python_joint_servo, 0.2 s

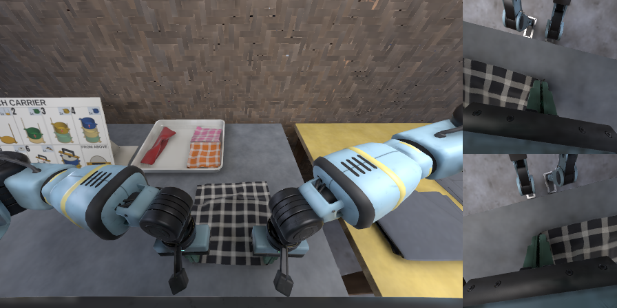R joints 127 28 -121 135 84 -60 105, 284 -96 826, -14 7 -99, 1 100 7, 2. L joints 107 35 -101 135 79 -79 101, 287 98 826, -13 -7 -99, -1 100 -7, 2. Torso joints 398. Base. Head 0 46. Camera 198 0 1304, 70 0 -72, 0 -100 0
right.servo_j([2.213, 0.482, -2.106, 2.354, 1.472, -1.040, 1.829])
right.gripper.move(0.002)
left.servo_j([1.860, 0.607, -1.756, 2.352, 1.371, -1.378, 1.766])
left.gripper.move(0.002)
torso.move(0.398)
base.move(0.000, 0.000, 0.000)
head.move(0.001, 0.799)

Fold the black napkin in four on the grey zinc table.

right.servo_j([2.202, 0.480, -2.112, 2.348, 1.499, -1.029, 1.813])
right.gripper.move(0.006)
left.servo_j([1.846, 0.607, -1.758, 2.346, 1.394, -1.371, 1.756])
left.gripper.move(0.005)
torso.move(0.401)
